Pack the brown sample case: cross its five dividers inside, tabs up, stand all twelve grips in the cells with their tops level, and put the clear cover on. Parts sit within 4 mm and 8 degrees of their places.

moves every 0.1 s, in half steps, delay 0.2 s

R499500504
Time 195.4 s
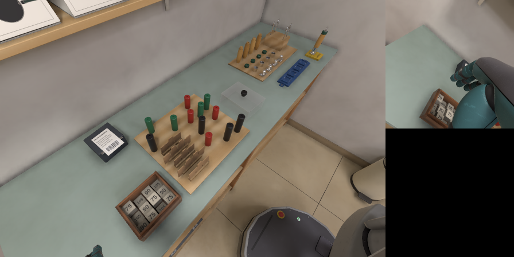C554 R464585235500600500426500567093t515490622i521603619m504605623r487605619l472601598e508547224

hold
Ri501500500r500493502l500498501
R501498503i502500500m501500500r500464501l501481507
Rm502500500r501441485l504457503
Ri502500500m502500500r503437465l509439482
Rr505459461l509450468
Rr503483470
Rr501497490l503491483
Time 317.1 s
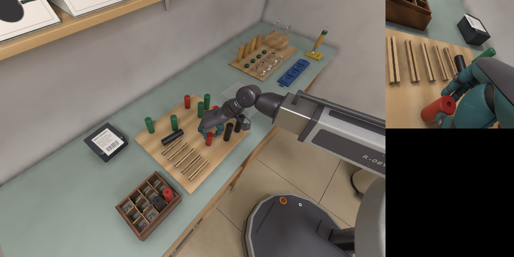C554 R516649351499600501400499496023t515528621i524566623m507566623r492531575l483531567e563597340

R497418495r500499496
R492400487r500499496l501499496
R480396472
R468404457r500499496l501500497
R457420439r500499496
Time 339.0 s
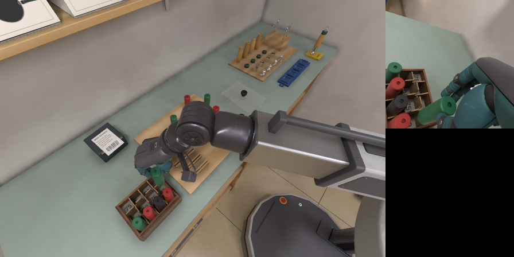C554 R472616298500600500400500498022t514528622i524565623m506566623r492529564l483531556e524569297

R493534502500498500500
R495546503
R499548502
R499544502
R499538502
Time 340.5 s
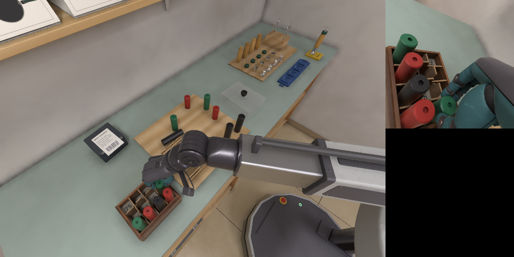C554 R471641298500600500400500498022t514528622i524565623m506566623r492529564l483531556e523590297

R499500502500502500500t501504499i500498499m500498499r500500499
Rt500499500i500501500m500501500r500500499
Rr499500500
Rt500499500i500501500m500501500r499500500
Rt500499500i500501500m500501500r500500499
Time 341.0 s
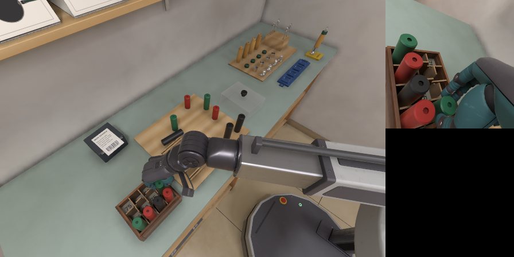C554 R471641298500600500400500498026t514526622i524567623m506567623r492529565l483531556e523590297

Rt500498500i500502500m500502500r501500500
Rm500502500
R501496504
R501476504t500496500i500506500m500504500r499500503l500500502
R507456511t501493500i500509500m500508500r499499505l500499506
R524458542500502500500t501493500i500509500m500508500r499502509l500499507
R545470574m500506500l499501510
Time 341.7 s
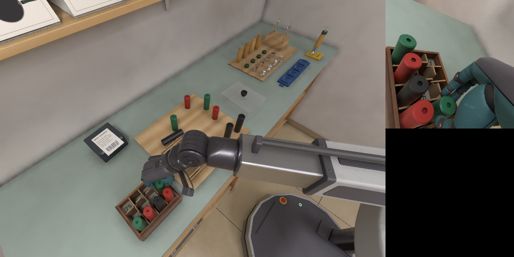C554 R471638298500600500400500498033t514523622i524571623m506571623r492529566l483531557e524586298

R555482593498504499500r500501504
R558490598r500501503
R558496598500502500500r500501503l500501504
R558498598500502500500l500501502
R556500597501504498500l500501502
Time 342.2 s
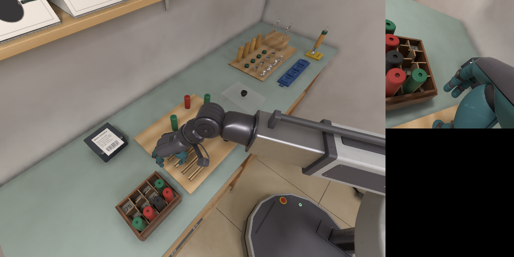C554 R482632316500600500400500501046t515517622i524578623m506578623r492530575l482532567e533583311

R558500598
R558500598501504498500r500500501
R558500598
R558500598l501500501
R560500598500502500500
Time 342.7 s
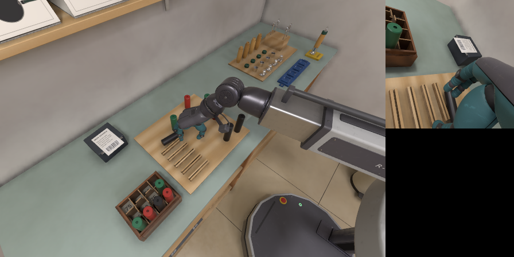C554 R497632340500600500400500503046t515517622i524578623m506579623r492531578l481533570e547583331

R558500598500504500500
R556502597501504498500
R558508598503504499500
R556514595
R556524591500504500500
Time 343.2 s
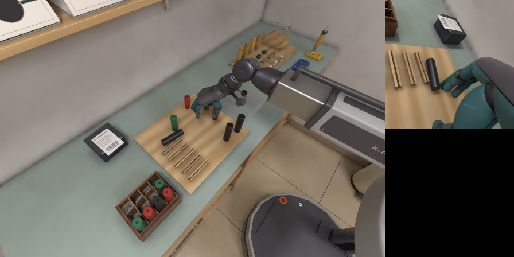C554 R514632368500600500400500506046t515517622i524578623m506579623r492531579l482532571e561583355

R550534584
R533540558
R517540531
R505526510
hold
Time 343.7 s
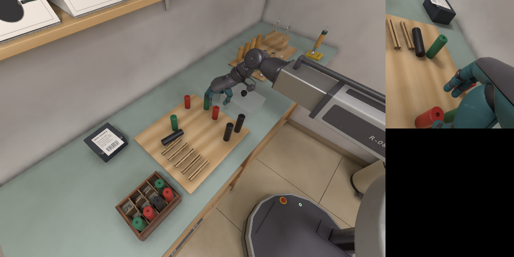C554 R525638387499600499400499508046t515517622i524578623m506579623r492531579l482532571e569589369

hold
hold
R499520502t500503500i500496500m500496500
R499540502t500506500i500493500m500493500
R499540502t500509500i500490500m500490500
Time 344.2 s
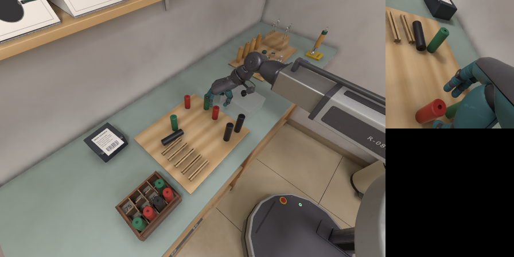C554 R526642388500600500400500508046t515517622i524578623m506579623r492531579l482532571e570591370

R499524502t500510500i500489500m500489500
R500512500t500509500i500494500m500495500
Rt500502500i500495500m500495500
Rm500498499
R499502502501502498500t501505498i499493499m500495498r500499497l500499498
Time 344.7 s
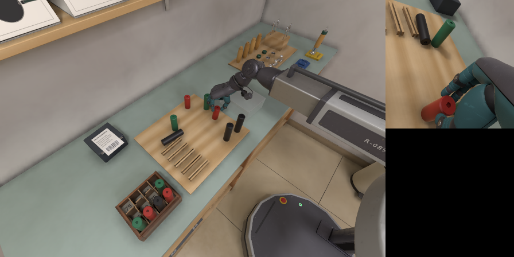C554 R526649388500600500400500508025t515527622i524567623m506567623r492531579l482532571e570597370

Rt502513496i499492498m500494497r500499496l501499496
R499502502500500500500t502515495m500494498l502499496
Rt501516495i499492498m500493498r500499496l502500496
Ri498491498r500499496l502500496
R500496500t501514496r500499496l501499496
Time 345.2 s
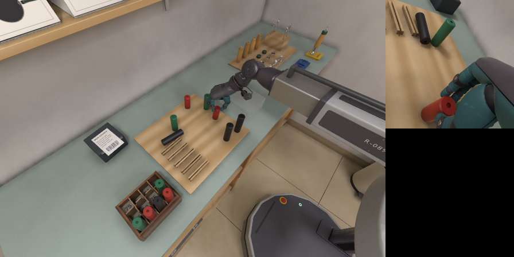C554 R526649388500600500400500508022t515527621i524564623m506565622r492530575l483531567e570597370

R500474500r500499496l501499496
R500448500r500499496l500499496
R495420496500498500500
R490400486r500499496l500500497
R481394470500498500500r500499496
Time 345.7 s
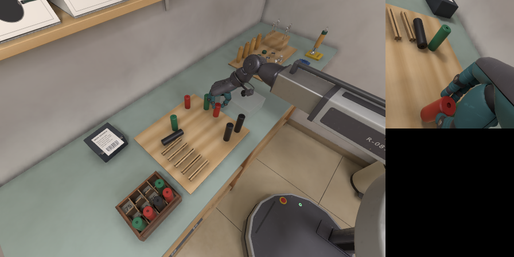C554 R526642387500600500400500508022t515527621i524564623m506565623r492529570l484530560e570593369

R471400454500498500500
R460422438r500500497l500501499
R450440422498496499500
R444460411
R440474408499496502500r500501498
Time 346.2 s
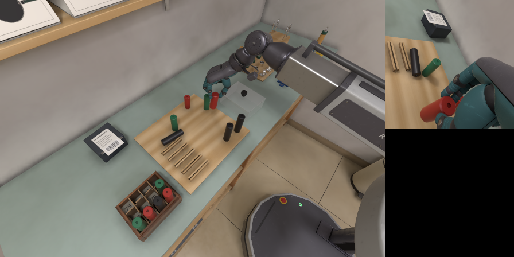C554 R517616374500600501400500506022t515527621i524564623m506565623r492528566l483531557e562570358

R439486405
R442494404
R440498402498498499500
R440500404497496501500
R439500405499496502500
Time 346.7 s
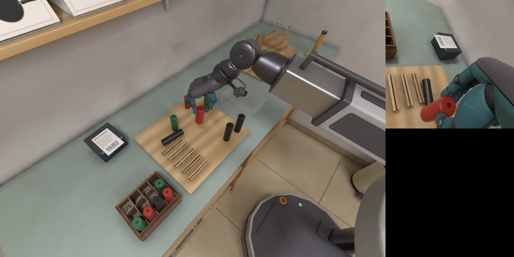C554 R501613348501600501400501504022t515527621i524564623m506565623r492529565l483531557e550567337

R438500403
R439500405499498502500
R439500405497496501500
R440500404
R440498404500496500500
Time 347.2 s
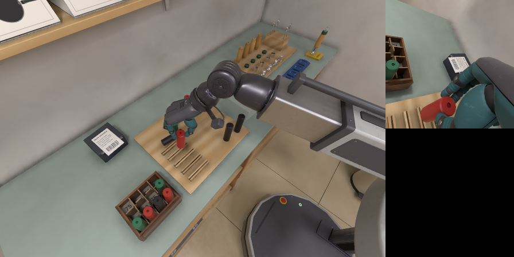C554 R487613325500600501400500502022t515527621i524564623m506565623r492529565l483531557e539567321

R440498404
R441500406
R444504409497498501500
R451510420
R468528451499498502500
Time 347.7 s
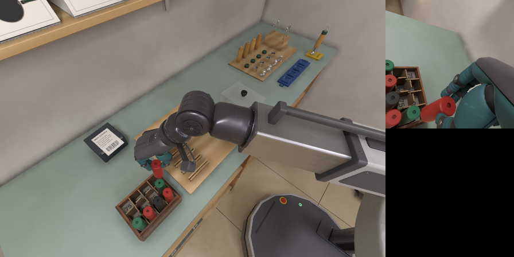C554 R469613298501600501400501499022t515527621i524564623m506565623r492529565l483531557e521567297

R489540483
R499530502
hold
hold
hold
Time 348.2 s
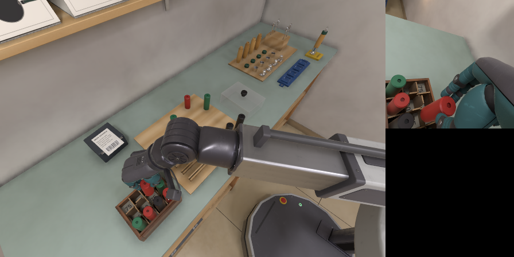C554 R465620291500600501400500498022t515527621i524564623m506565623r492529565l483531557e517572291

R497514503499500496500
R492532504501500492500
R493546502
R497550501
R501546503
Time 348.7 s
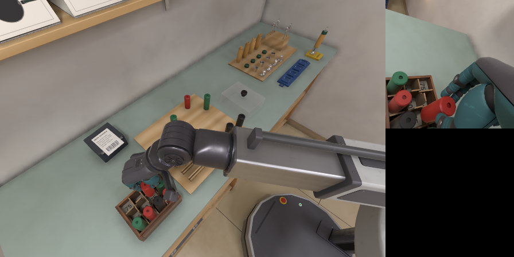C554 R464624291504600501400504498022t515527621i524564623m506565623r492529565l483531557e515574291

R501540503
R501536503
R499536502
R499536502
R501530503
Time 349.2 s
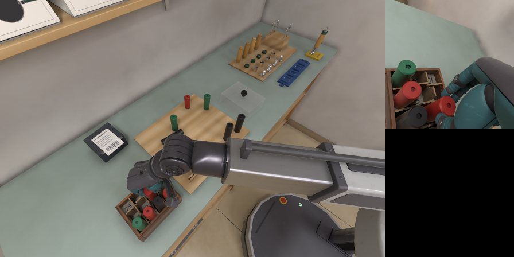C554 R464635291504600501400504498022t515527621i524564623m506565623r492529565l483531557e515584291

R501518503
hold
hold
R499500502501500498500t501511497i499493499m500495498
Rt500504499i500498499m500498499
R501500503500502500500t500499500i500501500m500501500r500500501
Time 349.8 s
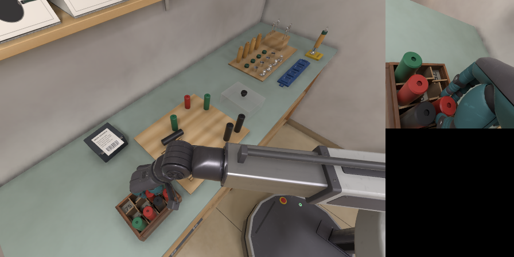C554 R464641291504600501400504498022t515527621i524564623m506565623r492529565l483531557e515589291

Rr500500501
Rt500499500i500502500m500501500r500500499
Ri500503500m500501500r500500499
Rt500498500i500504500m500502500
Ri500501500
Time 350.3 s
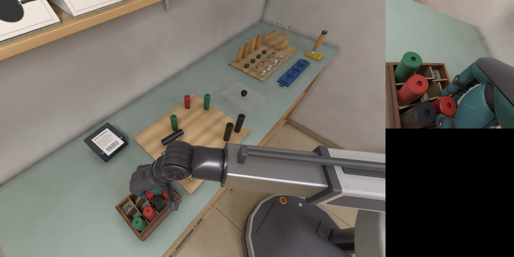C554 R464641291504600501400504499026t515525622i524566623m506567623r492529565l483531557e515589291

R499496504t500499500
R501478504t500496500i500504500m500505500r500500503l500500502
R502458511t500493500i500508499m500508500r500499505l499500508
R508458545t500492500i500510499m500509500r499502509l499500506
R512468582499498502500r499502507l499501509
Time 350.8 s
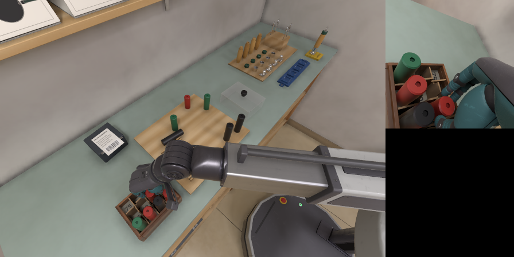C554 R464639291504600501400504499030t515524621i524569623m506569623r493529566l483531557e515588291

R517482605t500498500r499501504l500501504
R518490610r499501504l500501506
R518494608500498500500
R520496610499498502500l500501504
R520498610r500501501
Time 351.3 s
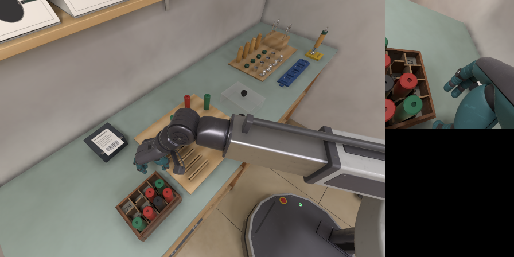C554 R467632311503600501400503498047t515516622i524579622m506578623r491530575l482532567e518582308

R520500610
R518500610500500500500
R519502612499498502500
R518504610
R518506608
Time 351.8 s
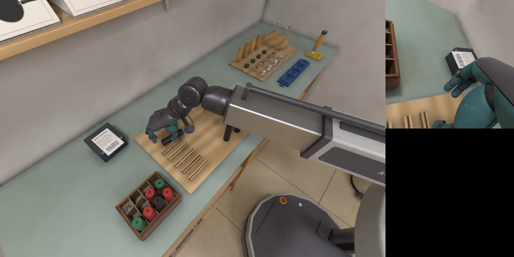C554 R472631339502600500400502497047t515517621i524579622m506578623r491532578l482533570e522582333

R519512606
R519518599501498503500
R514526572
R507530542
R502520518
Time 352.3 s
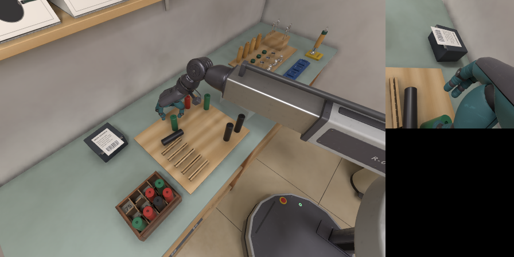C554 R477634366500600500400500495047t515517621i524579622m506578623r491532578l482533570e525584357

hold
R502500501
hold
R501502503t500501500i500499500m500498500
R501520503t500504500i500495500m500495500
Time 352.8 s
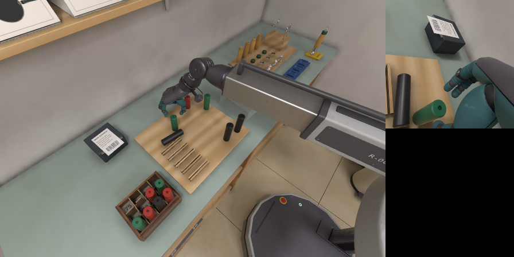C554 R478638372500600500400500495047t515517621i524579622m506578623r491532578l482533570e526588362

R501538503t500508500i500492500m500492500
R502538501t500510500i500489500m500490500
R500524500t500510500i500490500m500493500
R500512500t500508500i500494500m500495500
Rt500502500m500496500
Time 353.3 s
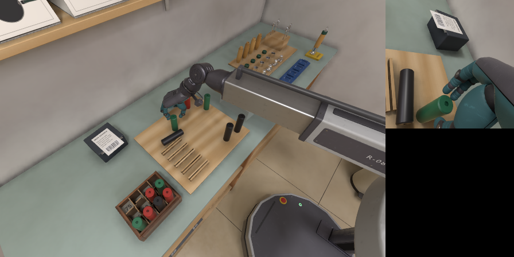C554 R479645372500600500400500495030t515525622i524569623m506569623r491532578l482533570e526594362

R501500503t501502499i499500500m500497499l501500500
Rt502507497i499497499m500495498r500499496l501499497
Rt502511496i499496499m500494497
Rt501508497i499497499m500496498r500499496l502499496
R501496503t500509498i499495499m500494498r500499496l502500496
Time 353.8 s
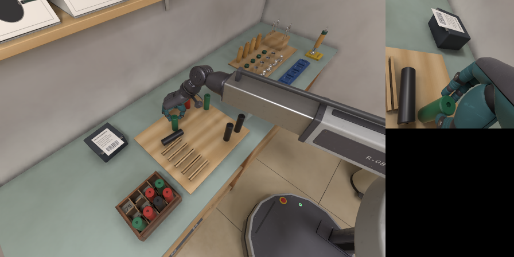C554 R478645372500600500400500495024t515527621i524567623m506566623r491531577l482532569e526594362

R502474501t500508498r500499496l502500496
R500446500m500494499r500499496l501499496
R498418493t500509498m500495499r500499496l500499496
R497398484i500496500r500499496l500499496
R493394466
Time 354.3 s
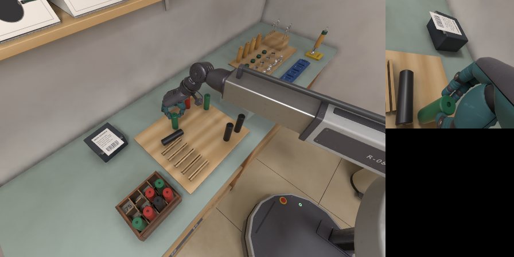C554 R478638371500600501400500495023t515528621i523566622m506566623r491530572l484531562e526586361

R488402447498502499500t500511497i499495499m500493498r500499496l501500497
R485418427t501513496i499494498m500492497r500500496
R481438411r500500496
R478458402i499494499r500500496
R475472392
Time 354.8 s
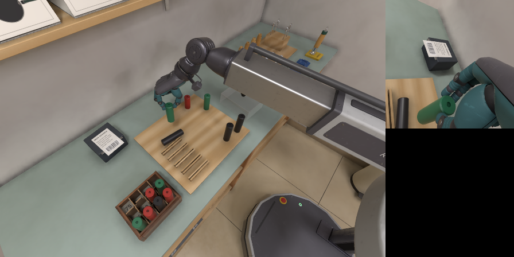C554 R476615360500600500400500496023t515528621i524566623m506566623r492529567l484530558e524569351

R475488392r500500497
R476494390499502502500
R476498390
R477498389
R476498390
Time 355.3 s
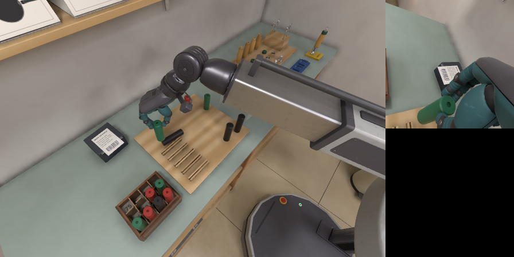C554 R469609332500600500400500497023t515528621i524566623m507566623r492528565l484531556e520563327

R476498390
R476500390
R476500390
R476504395498502499500
R480512409
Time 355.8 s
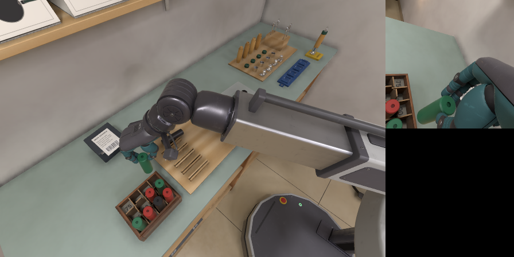C554 R462609300500600500400500497023t515528621i524566623m507566623r492528565l484531556e513563297

R488528443
R496538480
R499530502t501512497i499495499m499493498
R501512504t501508498i500497499m499495498l500501501
hold
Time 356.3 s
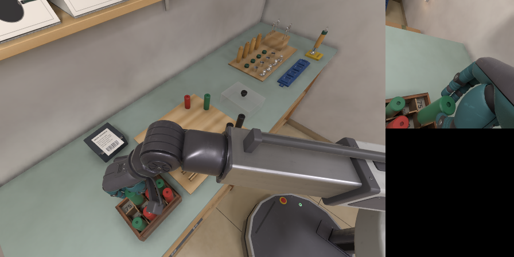C554 R458614284500600500400500498023t515528621i524566623m507566623r492528565l484531556e511568286

hold
R497516503l500500501
R494534504498500499500
R496546505
R499548504
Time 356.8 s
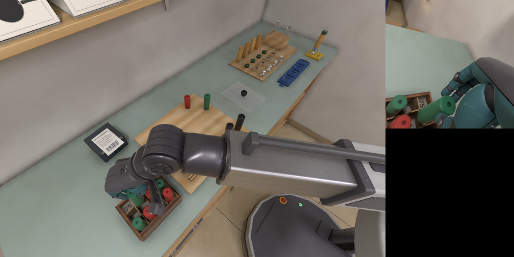C554 R458617284500600500400500498023t515528621i524566622m506566623r492529565l483531556e510570286

R501544503
R501538503
R501534503
R501534503
R499536502
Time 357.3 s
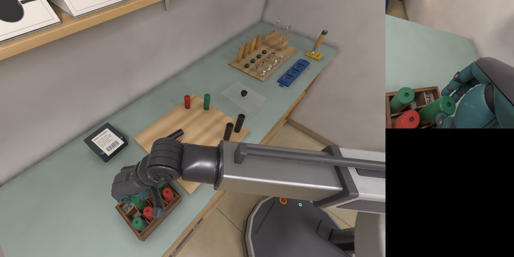C554 R457629284500600499400500498023t515528621i524566622m506566623r492529565l483531556e510580286

R499538502
R501536503
R501530503
R501518503
Rt499508498
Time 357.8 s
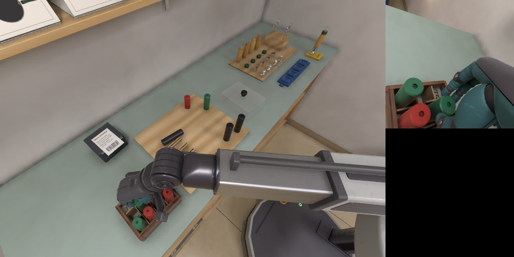C554 R457638284500600499400500498023t515528621i524566622m506566623r492529565l483531556e510588286

Rt499509497i499496499m500494498
hold
Rt500506499i499497500m500496499
Rt501502500i500499500m500499500r500500499
Rt501500500i500501500m500501500r500500499l500500499
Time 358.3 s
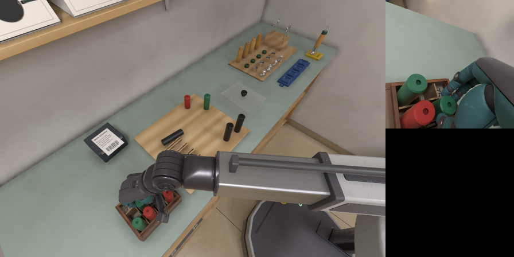C554 R458641284500600499400500498023t514528621i524566622m506566623r492529565l483531556e510590286

R501502503500502500500t501500500r500500499l500500499
Rt500499500i500501500m500501500r499500500l500500501
R499500502i500501500r500500501l500500501
hold
hold
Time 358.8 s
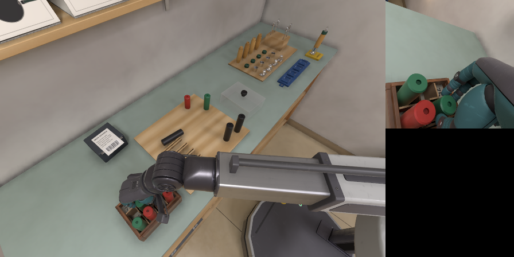C554 R458641284500600499400500499027t514526622i524568623m506568623r492528565l483531556e510590286

Rr500500499
R501496504t500499500m500501500
R501476504t500495500i500504500m500505500r500500501l500500502
R508456509t500492500i500509500m500510500r500501505l500500508
R533454532500498500500t501492500i500509500r500501506l500499508
R560464558500496500500l500500506
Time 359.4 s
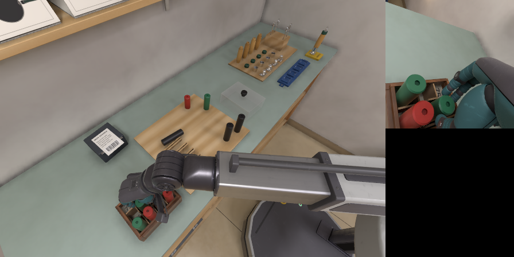C554 R457638284500600499400500499031t514524622i524570623m506570623r492528566l483531557e511586286

R578478575500494500500m500503499r499501503l500500505
R581488578501494498500r499501503l500500505
R581494578501494498500m501501500r500501503
R581498578r500501503l500501503
R581500580500496500500i500501500r500501503l501501502
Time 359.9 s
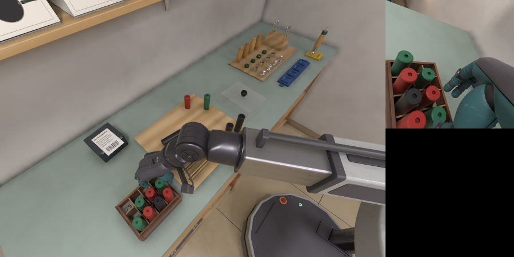C554 R472631298500600500400500495046t515517622i524578623m506578623r491530573l482531566e525582298

R581500580500494500500
R581500578l500501502
R581500578501496498500
R579500578501496498500
R581500578501494498500l500501501
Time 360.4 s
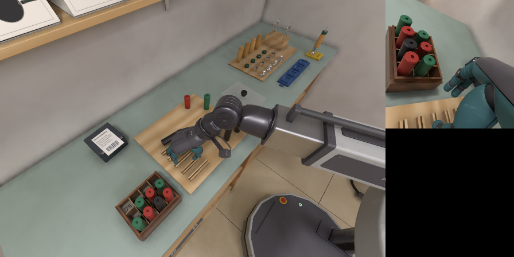C554 R494631318499600500400499491047t515517622i524579623m507579623r492531578l482531569e545582315

R583500579
R582502581501496498500
R581502580501494498500
R579504578501494498500
R579506578501496498500
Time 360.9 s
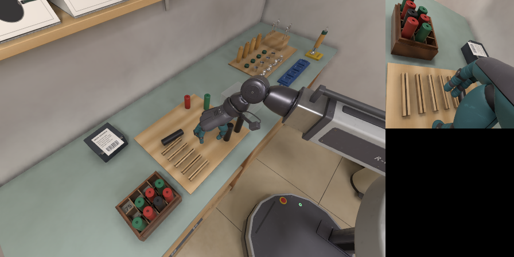C554 R517631339499600500401499486047t515517622i524579623m507579623r491531578l482532570e567582334

R576510574501496498500
R559516558
R534520537499498497500
R517514518
hold
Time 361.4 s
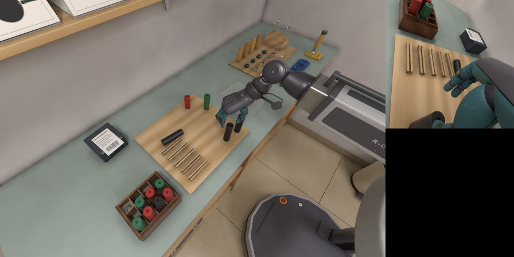C554 R535632355499600500402499483047t515517622i524579623m507579623r491531578l482532570e579584346

hold
hold
R499522504t500502500i500497500m500496500
R499540504502500501500t500506500i500493500m500493500
R499540504t500509500i500490500m500490500
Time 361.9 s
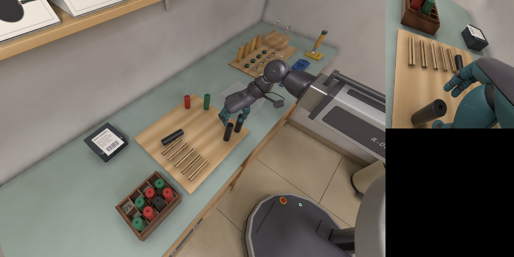C554 R537634357500600500402500482047t515517622i524579623m507579623r491531578l482532570e580586348

R499526502t500510500i500489500m500489500
Rt500509500i500491500m500494500
Rt500502500i500497500m500495500
R500500500t500499500i499501500m500498500
Rt500505498i499498499m499496498r500499498l501500499
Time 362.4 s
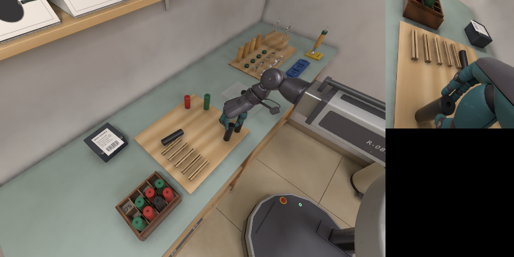C554 R537642358500600501402500482025t515526622i524567623m507567623r491531578l482532570e580591348

Rt501512496i499495499m499494497r500499496l501499496
Rt501510497i499496499m500495498l502499496
R499496502t501509498i499495500r500499496l502499496
R499478502i499495499m500495499r500499496l502500496
R499452502r500499496l501500496
